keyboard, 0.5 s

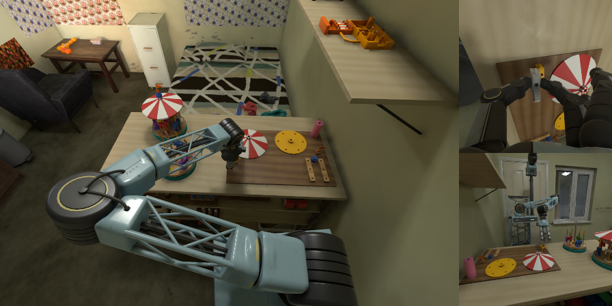R 12 787 575, 4 96 29, 15 -29 95, 12, tips 0 -19 176, 30 108 169, 0 17 177, -30 108 169. Camera 897, 0 79 61, 100 0 0

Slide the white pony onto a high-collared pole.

> a48 r41 w40 k1 e25 j1 x12 index 0 -9 5 ring 0 -9 5
